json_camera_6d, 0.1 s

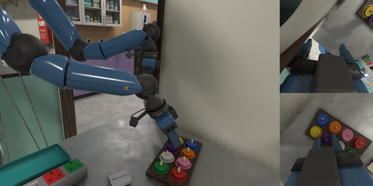R 117 159 615, 45 80 40, 24 32 -92, 36. L 37 -34 802, -4 95 32, -12 32 -94, 94. Camera 1197, 4 -95 -32
{"right": {"position": [0.117, 0.159, 0.615], "rotation": [0.858, -0.511, 0.046, 0.241, 0.323, -0.915], "gripper": 0.036}, "left": {"position": [0.037, -0.034, 0.802], "rotation": [0.992, 0.074, -0.105, -0.124, 0.317, -0.940], "gripper": 0.094}}

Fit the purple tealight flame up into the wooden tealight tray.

{"right": {"position": [0.116, 0.166, 0.618], "rotation": [0.858, -0.512, 0.045, 0.241, 0.322, -0.915], "gripper": 0.027}, "left": {"position": [0.037, -0.034, 0.802], "rotation": [0.992, 0.074, -0.105, -0.124, 0.317, -0.940], "gripper": 0.094}}
